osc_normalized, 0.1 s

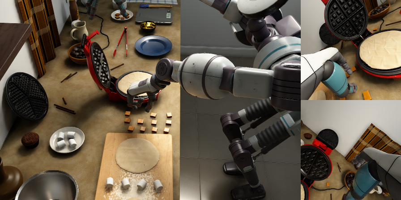R 798 -95 313, 0 0 -100, 100 0 0, 119, tips 21 -14 152, 30 130 154, 6 130 155. L 683 227 58, 0 0 -100, -97 26 0, 17, tips 21 -32 153, 23 -84 155, 9 -55 93. Camera 727 1212 999, -6 -74 -67, -100 9 0

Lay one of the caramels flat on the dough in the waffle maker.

[0.000, 0.000, 0.000, 0.000, 0.000, 0.000, -1.00, 0.000, 0.000, 0.000, 0.000, 0.000, 0.000, 0.000, 0.000, 0.000, 0.067, -0.024, -0.006, -0.001, 0.000, 0.015, 0.66, 0.000, 0.000, 0.000, 0.000, 0.000, 0.000, 0.000, 0.000, 0.000]
